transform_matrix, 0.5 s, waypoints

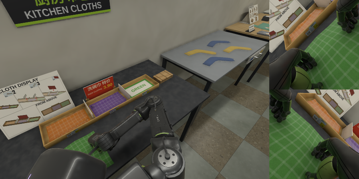R 393 -80 15, 1 1 -100, 98 20 1, 44, tips 15 16 125, 21 75 125, 5 75 125, -13 75 122, -28 78 110. L 393 89 16, 2 -1 -100, -98 20 -2, 43, tips 15 -16 124, 21 -75 126, 4 -75 125, -13 -75 122, -28 -78 110. Base. Camera -14 -54 764, 60 -45 -66, -61 -79 -2
right matrix: -0.197 0.980 0.009 0.393 0.980 0.197 0.011 -0.080 0.009 0.011 -1.000 0.015; gripper: 0.044; thumb: 0.015 0.016 0.125; index: 0.021 0.075 0.125; middle: 0.005 0.075 0.125; ring: -0.013 0.075 0.122; little: -0.028 0.078 0.110
left matrix: -0.199 -0.980 0.019 0.393 -0.980 0.199 -0.007 0.089 0.003 -0.020 -1.000 0.016; gripper: 0.043; thumb: 0.015 -0.016 0.124; index: 0.021 -0.075 0.126; middle: 0.004 -0.075 0.125; ring: -0.013 -0.075 0.122; little: -0.028 -0.078 0.110
base: 0.000 0.000 0.000

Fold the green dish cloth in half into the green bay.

right matrix: -0.196 0.980 0.012 0.400 0.981 0.196 0.012 -0.078 0.009 0.014 -1.000 0.014; gripper: 0.026; thumb: 0.015 0.017 0.125; index: 0.021 0.067 0.125; middle: 0.004 0.065 0.125; ring: -0.013 0.065 0.121; little: -0.028 0.070 0.109
left matrix: -0.197 -0.980 0.021 0.401 -0.980 0.197 -0.007 0.087 0.003 -0.022 -1.000 0.014; gripper: 0.025; thumb: 0.015 -0.017 0.125; index: 0.021 -0.063 0.126; middle: 0.004 -0.065 0.125; ring: -0.012 -0.066 0.122; little: -0.028 -0.072 0.110
